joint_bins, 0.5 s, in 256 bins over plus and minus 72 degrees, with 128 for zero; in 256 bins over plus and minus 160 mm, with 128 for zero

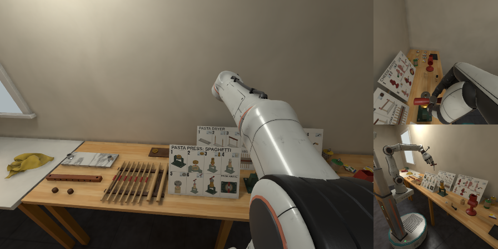R joints 18 -9 103 -73 95 98, 460 -311 453, 37 -29 -89, -63 -77 -1, 7, tips 21 46 177, 22 85 178, 10 64 89, -14 60 80, -31 59 73. Torso joints 504. Base. Camera 27 132 813, 82 -23 -53, -27 -96 0

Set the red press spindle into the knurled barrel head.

155 134 133 141 94 129 0 128 128 128 128 128 128 128 128 128 128 128 128 128 128 128 128 128 128 128
